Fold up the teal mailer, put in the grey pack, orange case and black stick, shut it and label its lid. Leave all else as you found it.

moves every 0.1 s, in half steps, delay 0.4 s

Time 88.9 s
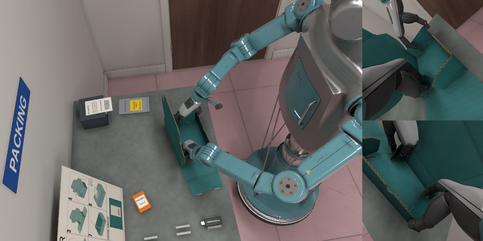C557 R503790446509597520408516465073t515503624i521591626m506592626e561746505 L501797399481598493550503414000t516458622i518446625m504448623e577731343

R493498510505500491500t500500501i500502500m496499500
R493494510508496481500t501499501
R492492511511494476500
R490494510512494473500m495498500
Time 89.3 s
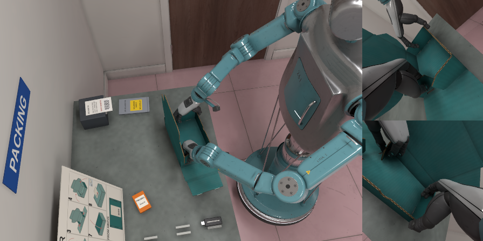C557 R502790446511598518405516473074t514503624i521591626m507592625e561746504 L501797399481598493550503413000t516458622i518446625m504448623e577731343

R485496510512492470500
R484500509513490471500m494496500
R482504508512490473500m494496500
R480508507514490474500
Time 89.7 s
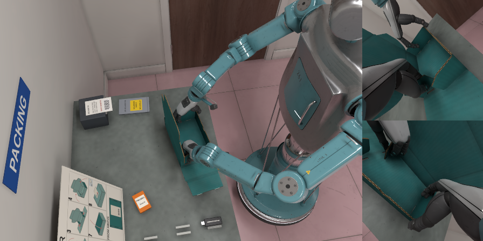C557 R502788447523594524410530469077t515502625i521593626m507595625e556742500 L501797400481598493550503413000t516458622i518446625m504448623e577731343

R477512508511486479500m494498501 L507534495
R477514508510486485500m494500501
R483512511508492493500
R488510514m494507501
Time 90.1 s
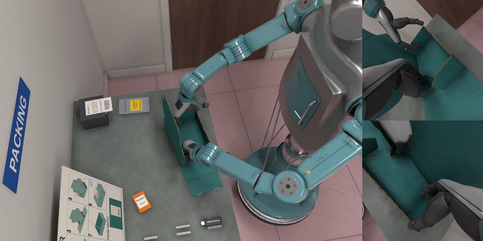C557 R500787446540585534422552464075t515502625i521593626m505590625e550734490 L501797399480598493550503413000t516458622i518446625m504448623e577731343

Rm494509501
Rm494511501
R490510515m494512501
R489514517505498498500m494513500
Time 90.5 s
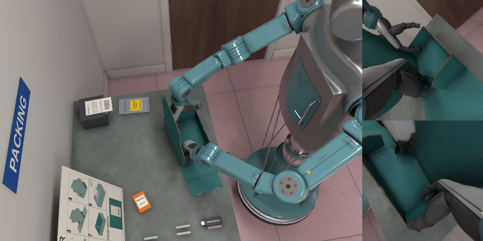C557 R498788446543581541429558460072t515502625i521593626m504584625e548729484 L501797399481598493550504413000t516458622i518446625m504447623e577731343

R487518516505496498500m494512500
R490516515505498498500
Rm494508500
R492510514504502500500
